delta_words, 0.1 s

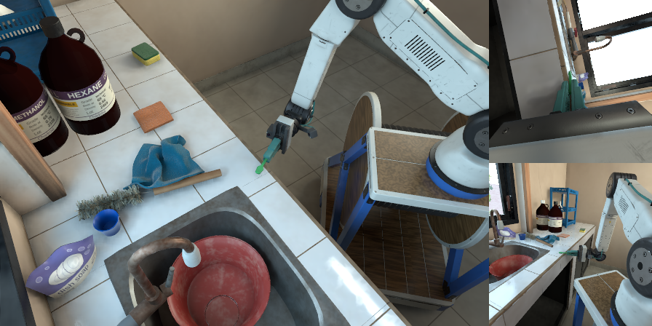R 73 752 609, -49 0 -87, 0 -100 0, 6. Camera 1555, 0 79 61, 100 -1 0

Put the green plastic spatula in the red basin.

R right 0 open 1
